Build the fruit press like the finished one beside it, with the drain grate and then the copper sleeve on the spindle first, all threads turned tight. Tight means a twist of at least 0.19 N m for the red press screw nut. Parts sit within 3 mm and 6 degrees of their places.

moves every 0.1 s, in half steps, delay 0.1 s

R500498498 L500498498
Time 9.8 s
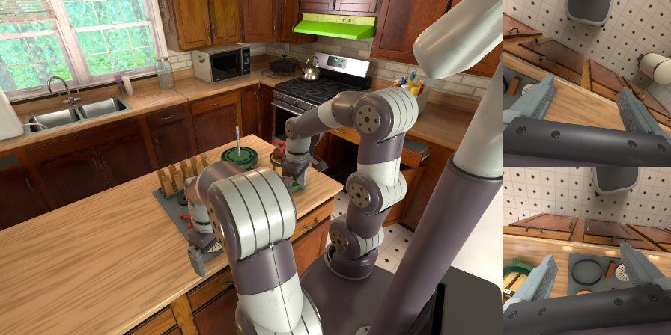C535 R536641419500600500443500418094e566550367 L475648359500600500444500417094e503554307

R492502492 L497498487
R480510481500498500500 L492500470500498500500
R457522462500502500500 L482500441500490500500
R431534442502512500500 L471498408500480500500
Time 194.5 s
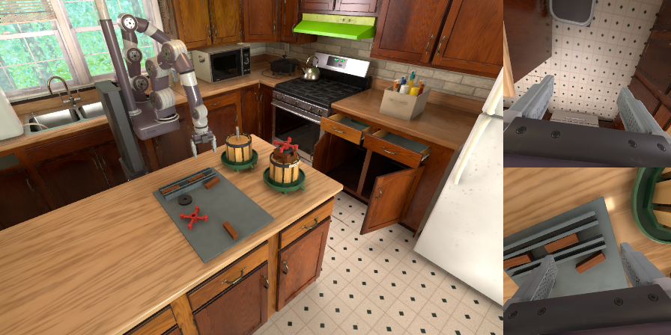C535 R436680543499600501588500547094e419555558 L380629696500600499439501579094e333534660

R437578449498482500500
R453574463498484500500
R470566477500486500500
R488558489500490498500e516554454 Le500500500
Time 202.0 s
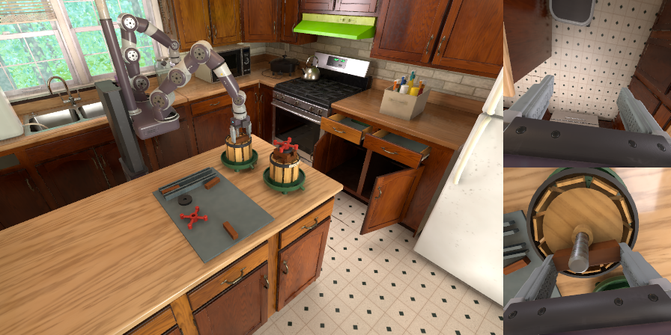C535 R485674574499600501581500559089e445559577 L380629696500600500439501579094e333534660

hold
hold
R496498499
R494498499
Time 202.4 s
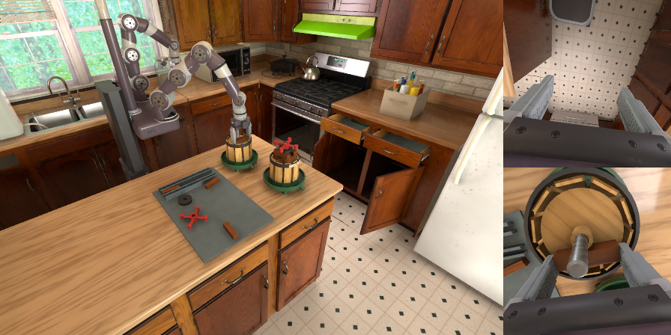C535 R485675574499600501581500559089e445560577 L380629696500600500439501579094e333534660

hold
R496498499500500500510
hold
hold
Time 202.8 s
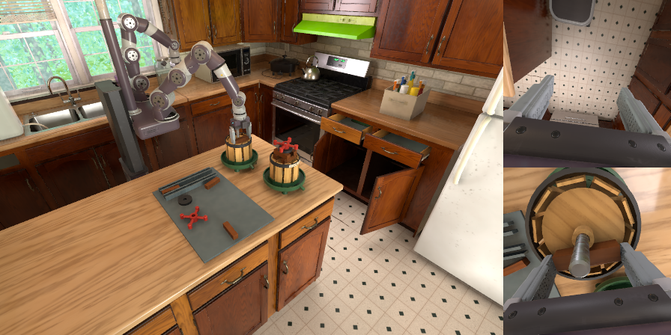C535 R485675574499600501581500559094e445560577 L380629696500600500439501579094e333534660

R498492500
R498482500
R496464501
R496448501
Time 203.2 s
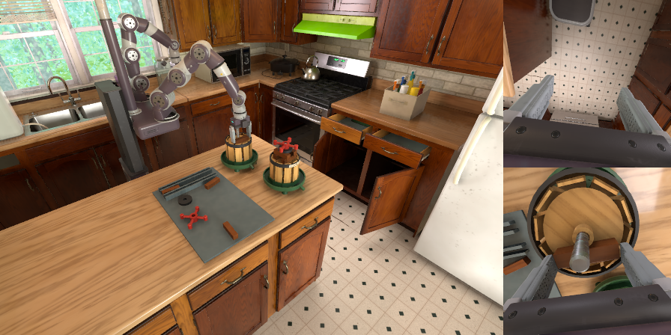C535 R485672574499600501581500559094e445559577 L380629696500600500439500579094e333534660

R496436499
R494436499
R481444492
R467452482
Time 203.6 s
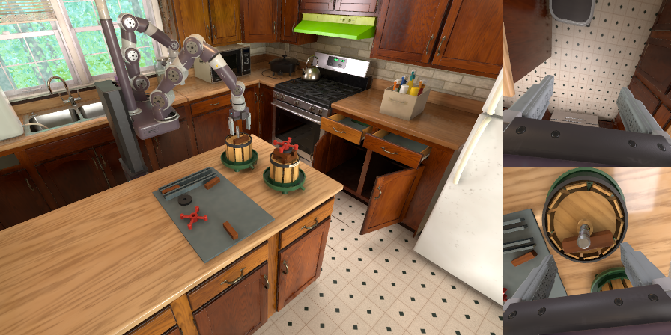C535 R484660574500600501581500559094e438552577 L380629696500600500439500579094e333534660

R445464469
R424474456
R409484447
R404494444
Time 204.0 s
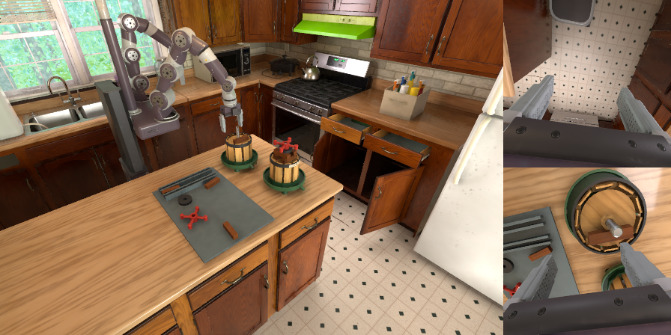C535 R472653567500600501581499559094e427545575 L380629696500600500439500579094e333534660

R400508441
R401518439500498502500
R405528438
R409536437e475506464 Le500498500
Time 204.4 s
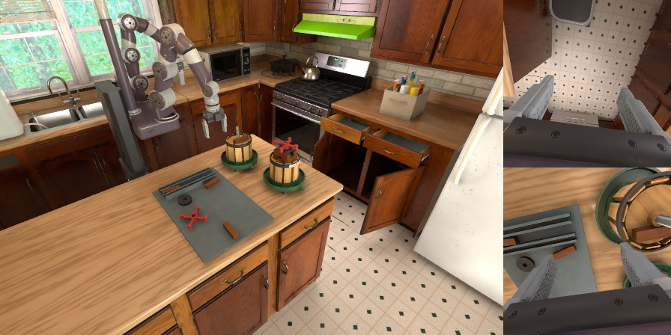C535 R452655554500600502580499560094e417540569 L379629696500600500439501579094e333534660

R410542435
R412546435
R414548434
R416552434498498502500e486532433 Le500498500
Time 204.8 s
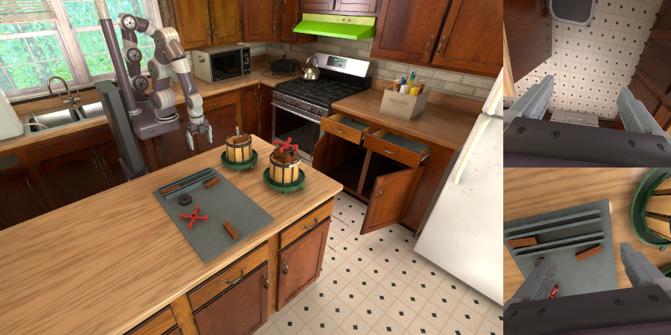C535 R433664541500600502580499560094e413543560 L380629696500600500439501579094e333534660

R420556435
R420558437
R420560437
R422562438
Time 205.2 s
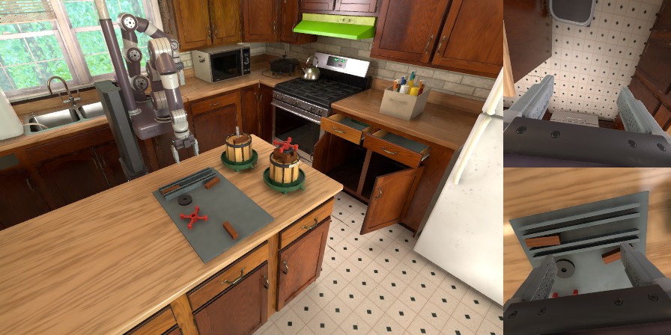C535 R417676527500600502580499560094e409550544 L379629696500600500439501579094e333533660

R422564438
R425566440
R436564449496498499500
R449562460
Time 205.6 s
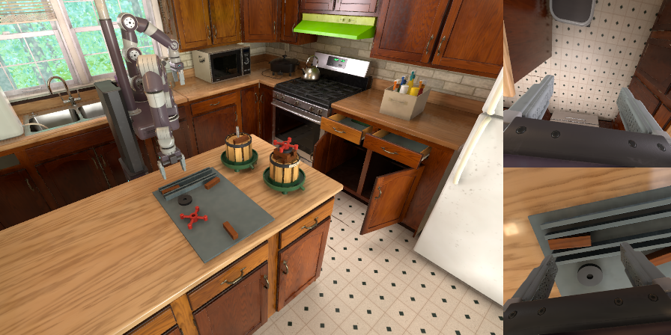C535 R402690515500600502580499560094e400562527 L379629696500600500439501579094e333533660

R470556477e481554449 Le500500498
R488552491e493550457
R498540498
R500528500
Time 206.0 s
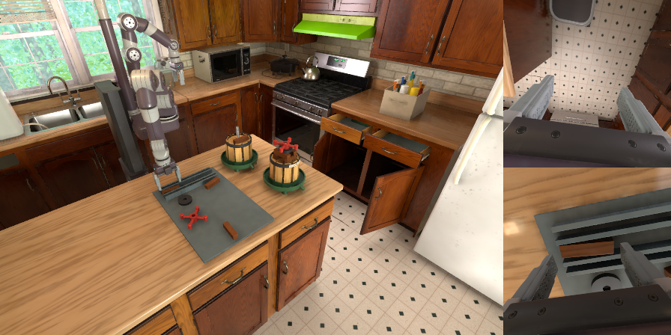C535 R396702510500600501579499561094e395574516 L379629696501600500439501579094e333533660

R500514502
hold
hold
hold
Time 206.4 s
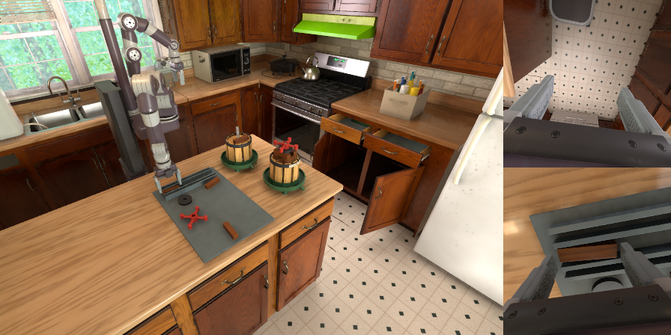C535 R396705510500600501579499561094e395577514 L379629696500600500439501579094e333533660

hold
hold
hold
R501498504
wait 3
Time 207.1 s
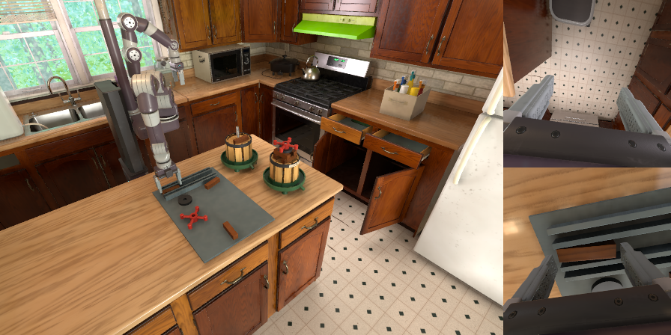C535 R396704510500600500579499561094e395577514 L379629696500600500439500579094e333533660

R500500502
R500504502
R500508502
R500508502
R500510502
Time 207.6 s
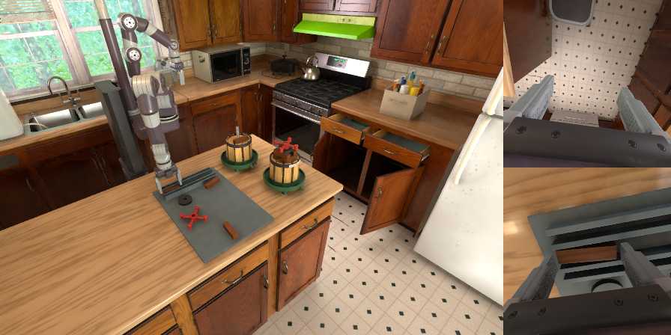C535 R396706510500600501579499561094e395578514 L379629696500600500439501579094e333533660

R500510500
R500510500
R500510502
R499508504
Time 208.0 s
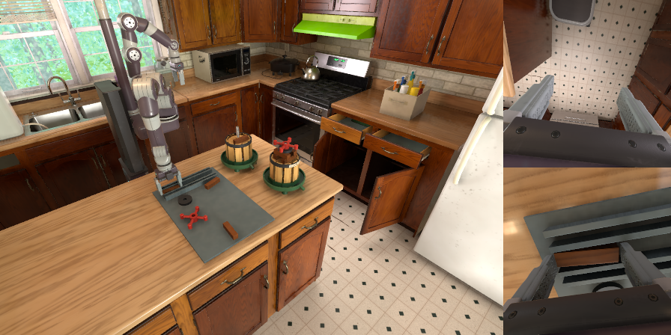C535 R396708510500600501579499561094e396581513 L379629696500600500439501579094e333533660

R500506502
R500504502
hold
hold
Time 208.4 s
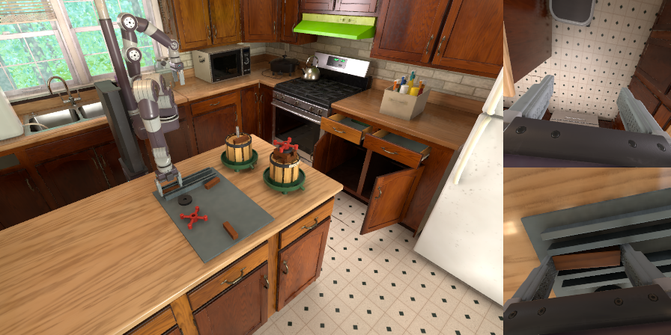C535 R396710510500600501579499561094e396583512 L379629696500600500439500579094e333533660

hold
R500498502500500500460
R500498502500500500460
R500498502500500500460
R500498502500500500490
R500498502500500500490
R500498502500500500490
R500494502
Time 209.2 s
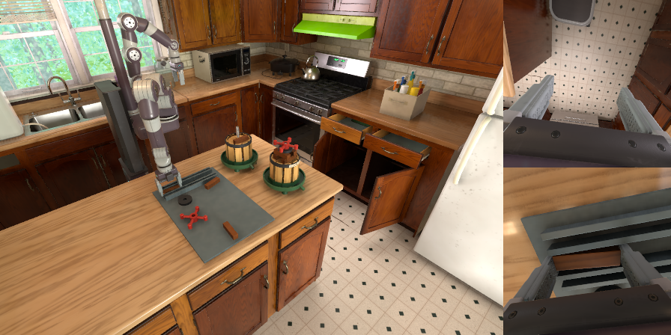C535 R396710510500600501579499561090e396583512 L379629696500600500439500579094e333533660

R500488502
R500474502
R501458504
R510448512
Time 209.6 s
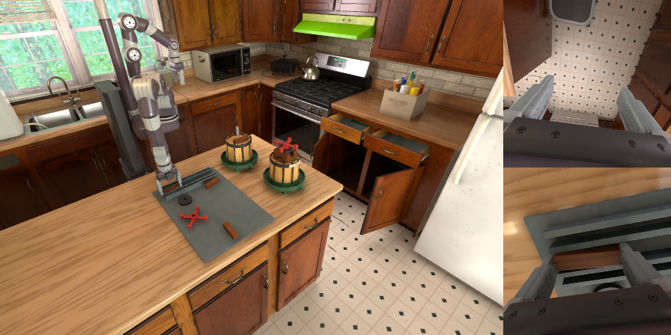C535 R396707510500600501579499561090e396580513 L379629696500600500439500579094e333533660

R523442524
R541438536
R558436552
R570438563
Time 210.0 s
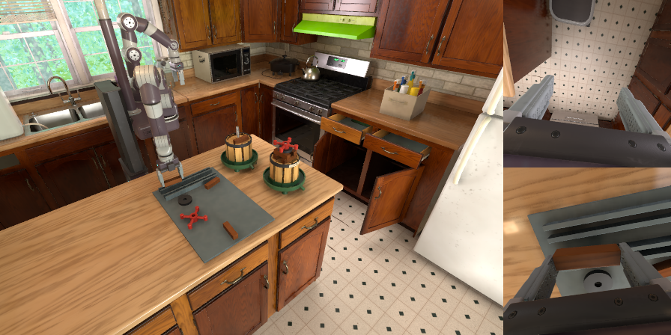C535 R401695514500600500579500561090e400568520 L379629696500600500439500579094e333533660

R575440568e565442559 Le500502500
R564452561e557452547 Le500502500
R545468545e539470537
R530478531500502500500e526480528 Le502500500
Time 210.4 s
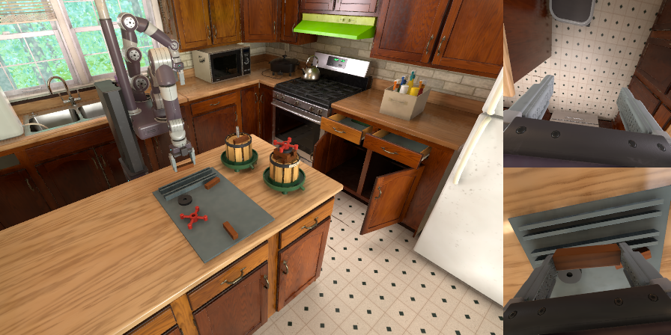C535 R416683526500600500579500561090e412556533 L380629696500600500439500579094e333533660

R527480526e518482531
R527480526500500500500e515484534
R534476532
R553466549
